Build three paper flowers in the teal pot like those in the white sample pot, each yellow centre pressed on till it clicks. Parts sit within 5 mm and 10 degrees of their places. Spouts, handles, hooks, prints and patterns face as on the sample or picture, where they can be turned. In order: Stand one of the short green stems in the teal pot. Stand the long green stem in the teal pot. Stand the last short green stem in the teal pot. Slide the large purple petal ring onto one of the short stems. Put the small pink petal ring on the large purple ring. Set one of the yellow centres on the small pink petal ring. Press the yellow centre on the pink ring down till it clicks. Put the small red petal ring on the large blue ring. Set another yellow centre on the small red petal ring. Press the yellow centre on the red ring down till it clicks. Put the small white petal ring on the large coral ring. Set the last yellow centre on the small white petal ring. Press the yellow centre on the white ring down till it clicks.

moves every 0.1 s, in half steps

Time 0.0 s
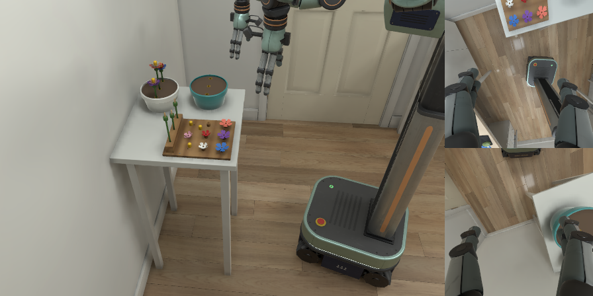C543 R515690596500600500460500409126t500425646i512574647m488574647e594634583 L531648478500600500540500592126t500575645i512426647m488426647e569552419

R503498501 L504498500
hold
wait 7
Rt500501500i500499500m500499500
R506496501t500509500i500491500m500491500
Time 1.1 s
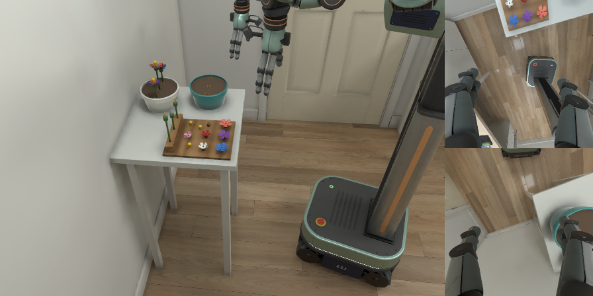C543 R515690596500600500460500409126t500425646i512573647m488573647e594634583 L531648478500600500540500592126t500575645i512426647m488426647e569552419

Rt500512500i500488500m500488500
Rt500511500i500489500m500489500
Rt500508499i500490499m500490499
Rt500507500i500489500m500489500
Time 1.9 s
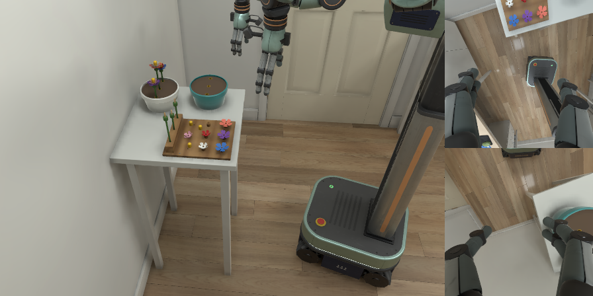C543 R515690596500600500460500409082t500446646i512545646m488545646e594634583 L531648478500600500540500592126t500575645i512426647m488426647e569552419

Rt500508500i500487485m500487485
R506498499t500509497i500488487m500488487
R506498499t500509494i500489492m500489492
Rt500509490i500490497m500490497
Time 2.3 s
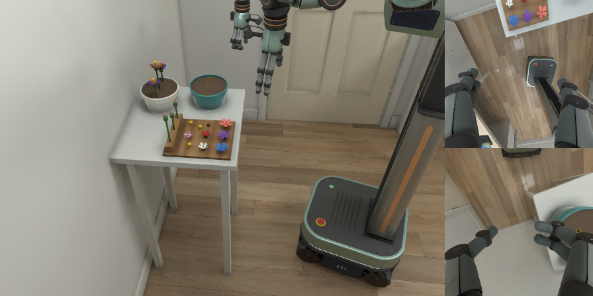C543 R515689596500600500459500409056t500457643i512530631m488530631e594634583 L531648478500600500540500592126t500575645i512426647m488426647e569552419

R503498501t500512486i500489499m500489499
Rt500511489i500494499m500494499
Rt500508494i500495500m500495500
Rt500506498i500497500m500497500
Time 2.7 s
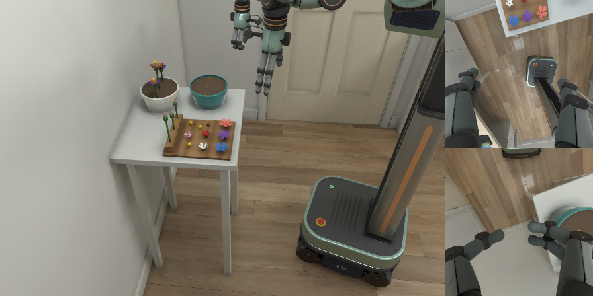C543 R515689596500600500460500409034t500470629i512521631m488521631e594634583 L531648478500600500540500592126t500575645i512426647m488426647e569552419

Rt500505500i500497500m500497500
Rt500505500
B501502504
Rt500507498i500496498m500496498 B502506513
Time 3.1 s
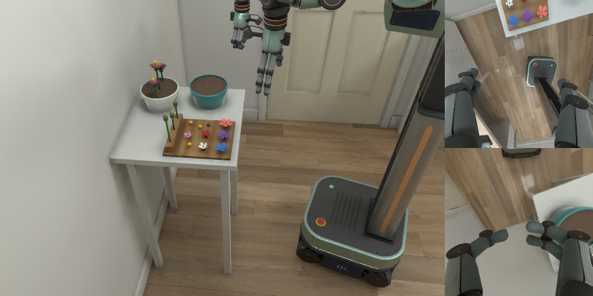C543 R515689596500600500460500408026t500475629i512518631m488518631e594634583 L531648478500600500540500592126t500575645i512426647m488426647e569552418

Rt500505500i500499500m500499500 B505512525
Rt500506498i500495498m500495498 B507518537
Rt500499501i500502501m500502501 B509523547
Rt500500501i500502501m500502501 B510529557
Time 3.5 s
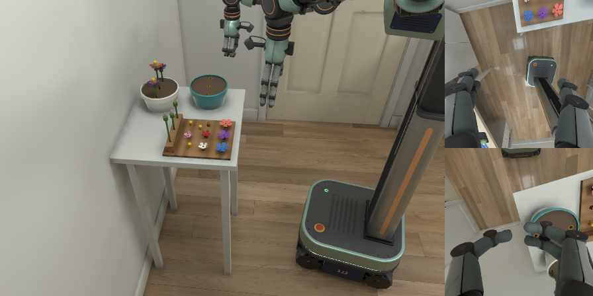C543 R503689576500600500470500405017t500481628i512515629m488515629e583634571 L531648461500600500530500595126t500575645i512426647m488426647e575552405

B511532564
B511535571
B512537576
B513539579
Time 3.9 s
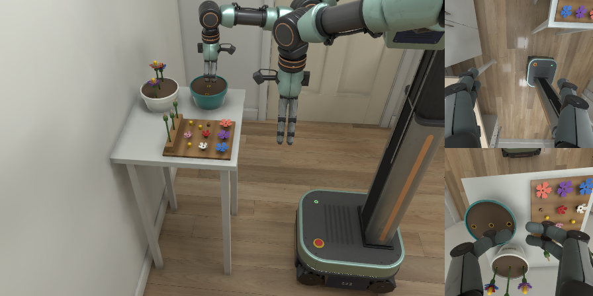C543 R485689532500600500490500401020t500481629i512518631m488518631e564634544 L537648425500600500510500599126t500575645i512426647m488426647e592553380

B513538579
B512538578
B512537575
B512535571
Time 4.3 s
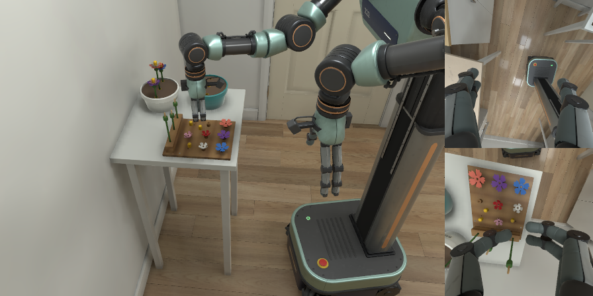C543 R477689480500600500513500401020t500481630i512518631m488518631e551634510 L551648387500600500487500599126t500575645i512426647m488426647e615553356

B511531564
B509527556
B508523547
B506517536
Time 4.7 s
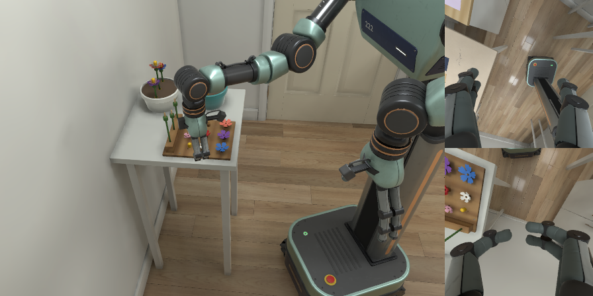C543 R479689440500600501530501405020t500481629i512518631m488518631e546634483 L568648362500600500470500595126t500575645i512426647m488426647e636552343

B504511524
B502506513
hold
hold
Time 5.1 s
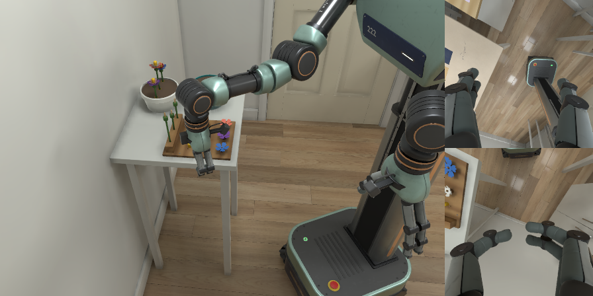C543 R481689430500600500534500406020t500481629i512518631m488518631e546634476 L574648356500600500466500594126t500575645i512426647m488426647e642552340

hold
hold
hold
hold
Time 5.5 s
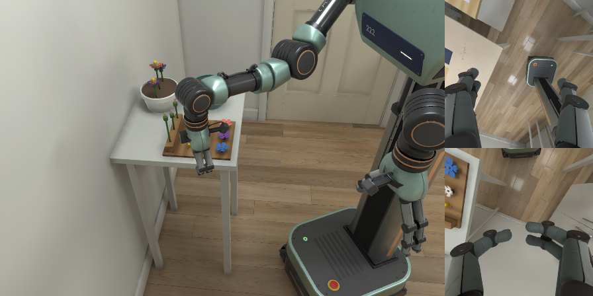C543 R480689431500600500534500406020t500481630i512518631m488518631e546634476 L573648357500600500466500594126t500575645i512426647m488426647e642552340

hold
hold
hold
hold
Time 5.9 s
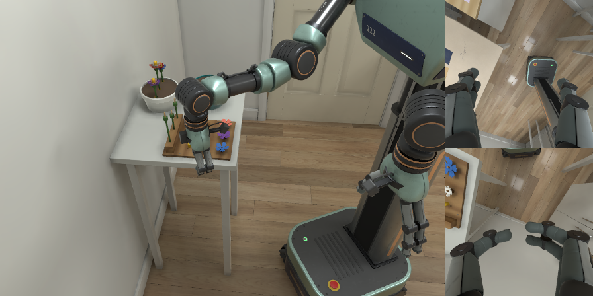C543 R480689431500600500534500406020t500481630i512518631m488518631e546634476 L573648356500600500466500594126t500575645i512426647m488426647e642552340

R497500511500510500500
R492504521500520500500
R476502545500528500500
R465496569500532500500
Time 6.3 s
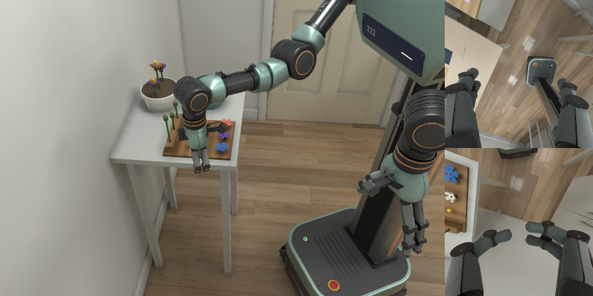C543 R478690435500600500522500403020t500481629i512518631m488518631e545635478 L573648356500600500466500594126t500575645i512426647m488426647e642552340

R456492591498534501500
R452488603498532501500
R454486607500528500500
R455486609500526500500
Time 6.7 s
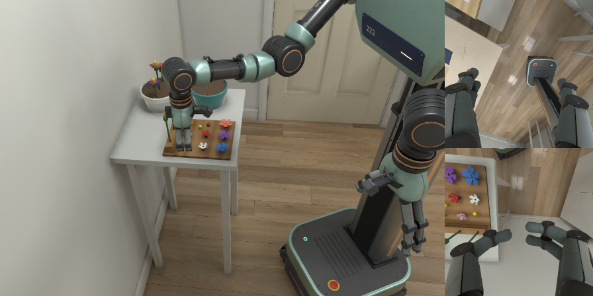C543 R468688455500600500499500400020t500481629i512518631m488518631e539639490 L573648357500600500466500594126t500575645i512426647m488426647e642552340

R462486609500524500500
R465486609500522500500
R468488612500522500500
R471490615500524500500
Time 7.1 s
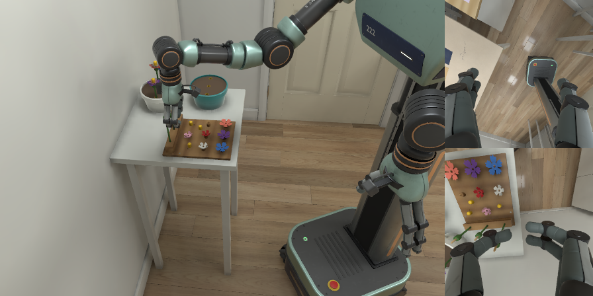C543 R460685478500600500482500402020t500481629i512518631m488518631e534640504 L573648356500600500466500594126t500575645i512426647m488426647e642553340

R476492616500524500500
R479492617500524500500
R483496617500526500500
R487502614500528500500
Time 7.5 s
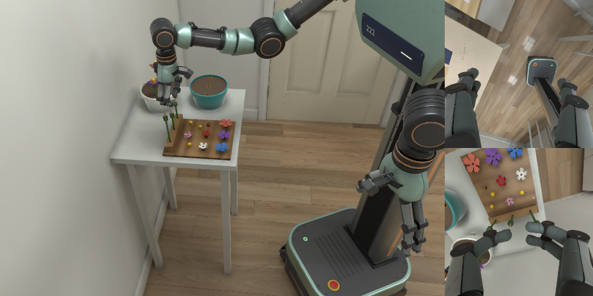C543 R455684499500600500467500406020t500481630i512518631m488518631e531640520 L573648357500600500466500594126t500575645i512426647m488426647e642553340

R493512613500530500500
R495520605500532500500
R498530584501534502500
R501538554501530502500
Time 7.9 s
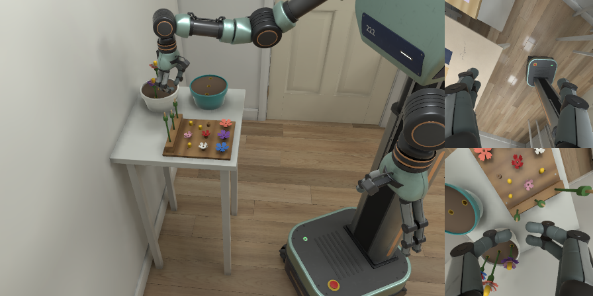C543 R453688522500600499446500416020t500481630i512518631m488518631e532640534 L573648357500600500466500594126t500575645i512426647m488426647e642552340

R503538527502520499500
R503528508500510500500
R502514499
hold
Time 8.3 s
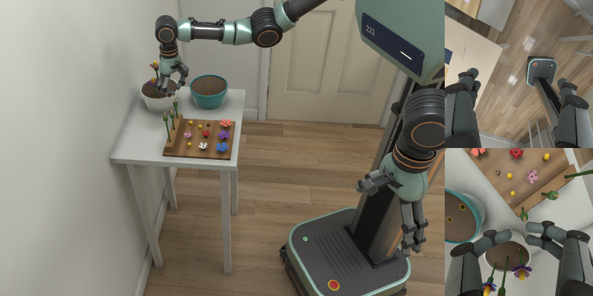C543 R453695527500600500435500424020t500481630i512518631m488518631e532640535 L573648357500600500466500594126t500575645i512426647m488426647e642552340

hold
hold
hold
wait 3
R502498499
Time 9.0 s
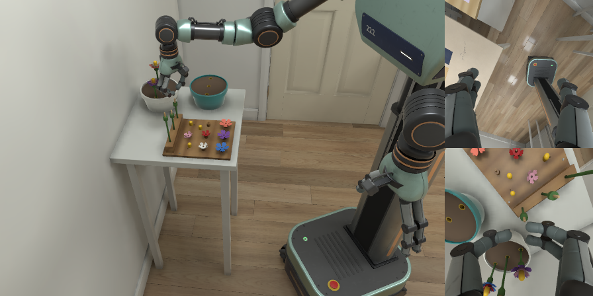C543 R453695527500600500436500424020t500481630i512518631m488518631e532640535 L573648357500600500466500594126t500575645i512426647m488426647e642552340

hold
hold
hold
R502504492
R504514483
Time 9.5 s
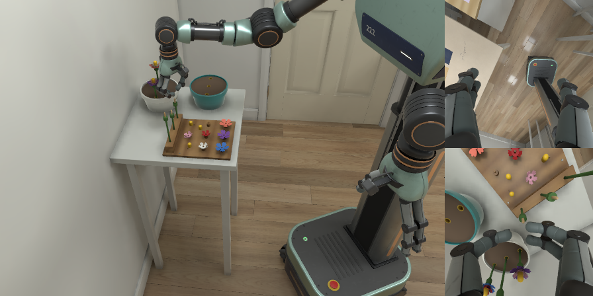C543 R453696525500600500436500423020t500481630i512518631m488518631e532640534 L573648357500600500466500594126t500575645i512426647m488426647e642552340

R504526483
R505536492
R503540498
R503540501t500505500i500496500m500496500
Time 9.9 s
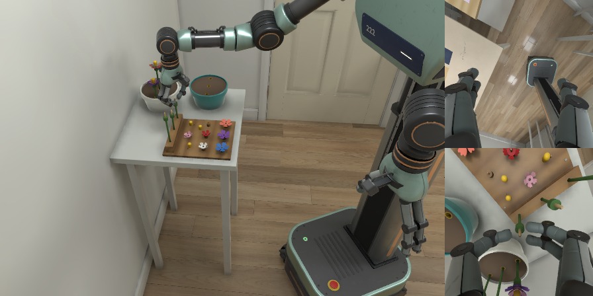C543 R453704524500600500436500424020t500481630i512518631m488518631e533641532 L573648357500600500466500594126t500575645i512426647m488426647e642552340

R501530502t500506500i500495500m500495500
R503520501i500495500m500495500
R503508501t500504500i500495500m500495500
Rt500503500i500495500m500495500
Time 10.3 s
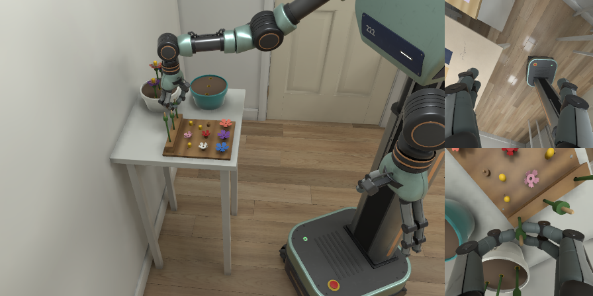C543 R453708523500600500436500423008t500487630i512512631m488512631e532641531 L573648357500600500466500594126t500575645i512426647m488426647e642552340

Rt500498500i500495500m500495500
Rt500499499i500499499m500499499
Rt500502497i500499498m500499498
hold
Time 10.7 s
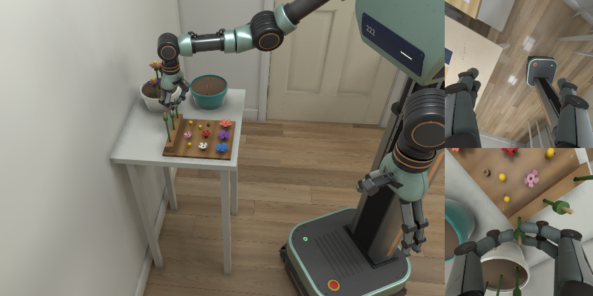C543 R453708524500600500436500424008t500486629i512511630m488511630e532641531 L573648357500600500466500594126t500575645i512426647m488426647e642552340

Rt500504498i500498499m500498499
hold
R501496502t500503500
R501482502
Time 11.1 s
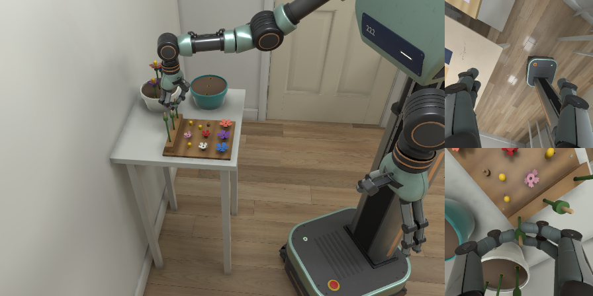C543 R453708524500600500436500424007t500487629i512511630m488511630e532641531 L573648357500600500466500594126t500575645i512426647m488426647e642552340

R503464501
R504448502500504500500
R507438507500510500500
R519440526500526500500
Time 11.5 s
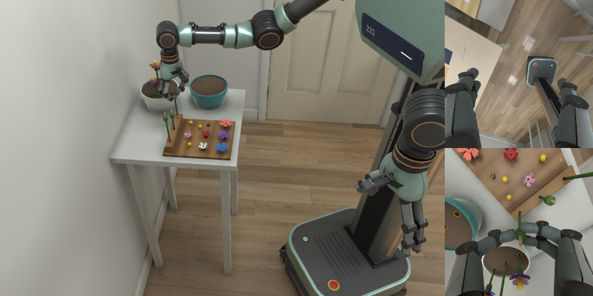C543 R453698524499600500433500426007t500487629i512511630m488511630e533641533 L573648357500600500466500594126t500575645i512426647m488426647e642552340

R534448550500542500500
R548452576499548498500
R556458590499544498500
R562462598500540500500
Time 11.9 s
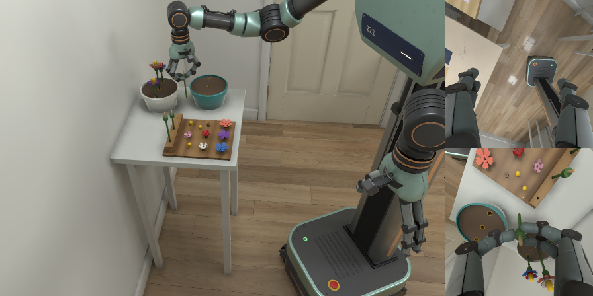C543 R464687540500600500412500453007t500487629i512511630m488511630e540643549 L573648357500600500466500594126t500575645i512426647m488426647e642552340

R562468598500538500500
R560472597499538498500
R560476597499538498500
R560484597500542500500
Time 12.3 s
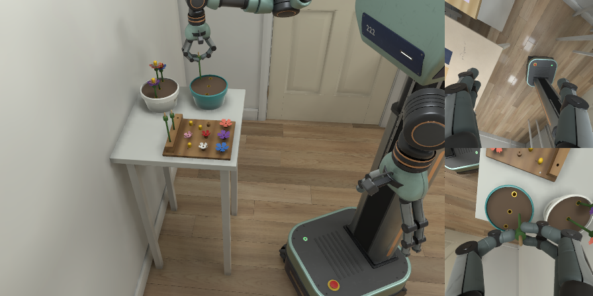C543 R476682561500600501402500479007t500487629i512511630m488511630e552635574 L573648357500600500466500594126t500575645i512426647m488426647e642552340

R558494589498544501500
R545506568497544499500
R531516546499540498500
R515524521500526500500
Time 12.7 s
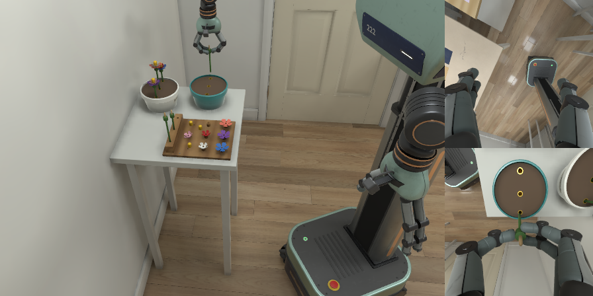C543 R484684573500600500400500506007t500487629i512511630m488511630e561619590 L574648357500600500466500594126t500575645i512426647m488426647e642552340

R507522507500514500500
R503514501
hold
hold
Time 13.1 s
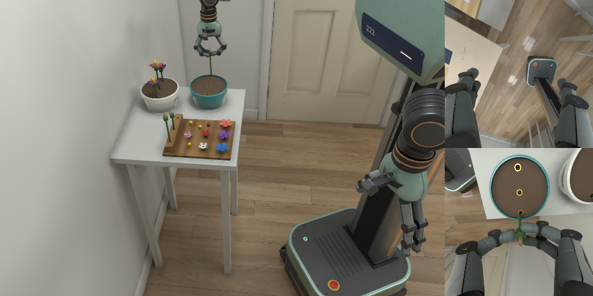C543 R484688574500600500401500513007t500487629i512511630m488511630e562620590 L573648357500600500466500594126t500575645i512426647m488426647e642552340

hold
hold
hold
R500506500
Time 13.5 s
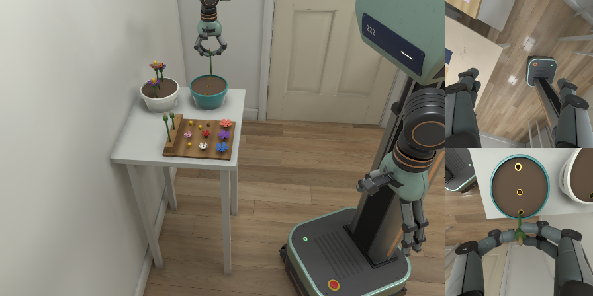C543 R485687575500600500401500513007t500487629i512511630m488511630e562620590 L573648357500600500466500594126t500575645i512426647m488426647e642552340

R500512500503500501500
R499516498
R498516501503500501500
R500516500
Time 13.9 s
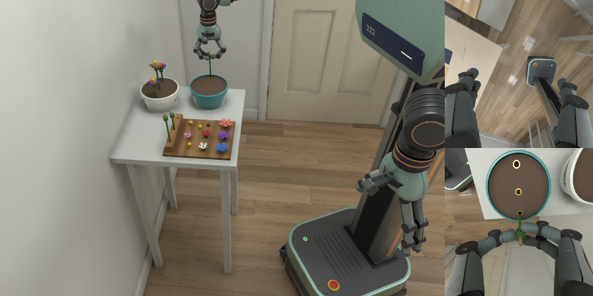C543 R484691575500600502401500513007t500487629i512511630m488511630e562624588 L573648357500600500466500594126t500575645i512426647m488426647e642552340

R500512500
R503506501
hold
R503498501
hold
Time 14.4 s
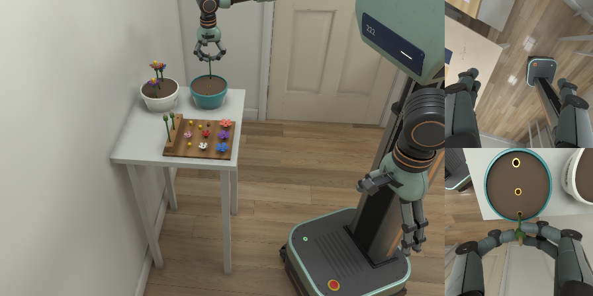C543 R484693575500600502401500513007t500487629i512511630m488511630e562626587 L573648357500600500466500594126t500575645i512426647m488426647e642552340

hold
R502508499
R502520499
R503530501
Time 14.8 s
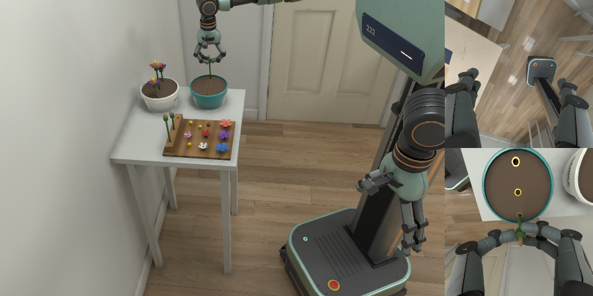C543 R484696575500600502401500513007t500487629i512511630m488511630e562628586 L573648357500600500466500594126t500575645i512426647m488426647e642552340

R504532500
R504530500
R502522499t500502499i500498499
Rt500501500i500499500m500499500
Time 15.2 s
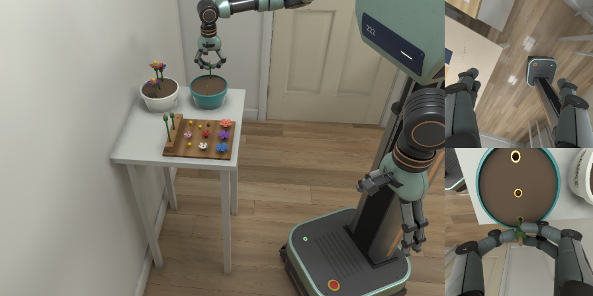C543 R484702574500600502401500513007t500487629i512511630m488511630e562632583 L573648357500600500466500594126t500575645i512426647m488426647e642552340

Rt500499500i500501500m500501500
R503498501t500498500i500502500m500502500
Rt500496500i500504500m500504500
Rt500495500i500505500m500505500
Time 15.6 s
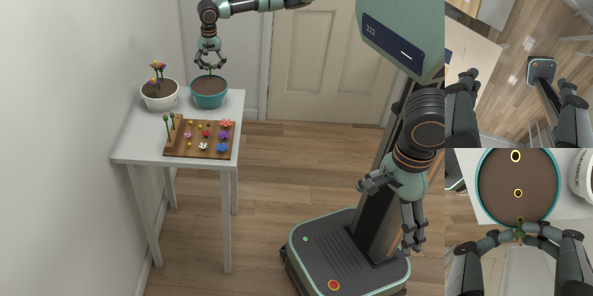C543 R484702575500600502401500513012t500484630i512513631m488514631e562633583 L573648357500600500466500594126t500575645i512426647m488426647e642552340

Ri500505500m500505500
hold
hold
Ri500501500
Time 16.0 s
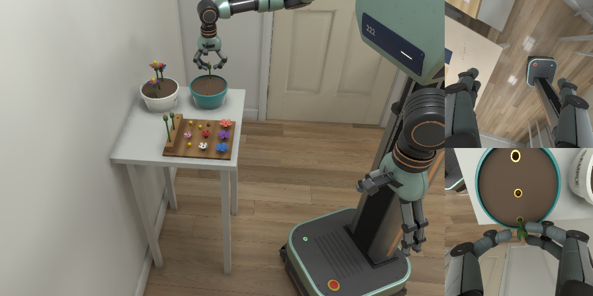C543 R484702575500600502401500513019t500481630i512517631m488518631e562633583 L573648357500600500466500594126t500575645i512426647m488426647e642552340

hold
hold
hold
R503480501
R502462499
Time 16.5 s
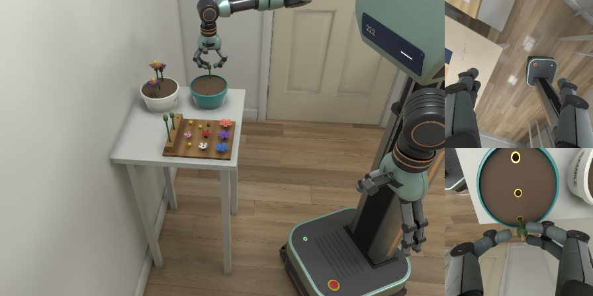C543 R484700575500600502401499512020t500481630i512518631m488518631e562632583 L573648357500600500466500594126t500575645i512426647m488426647e642552340

R501444497
R497436488
R485442457
R472454425497500499500
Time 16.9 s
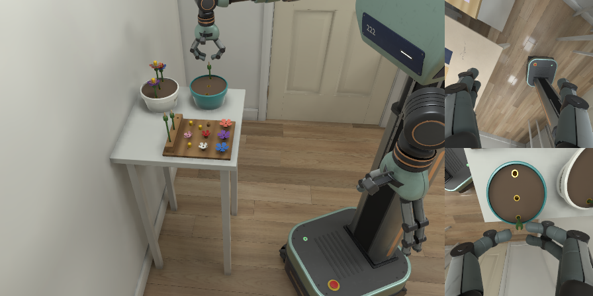C543 R481688569500600502401500513020t500481630i512518631m488518631e560627585 L573648357500600500466500594126t500575645i512426647m488426647e642552340

R463464403
R459468396
R456472393
R456476393
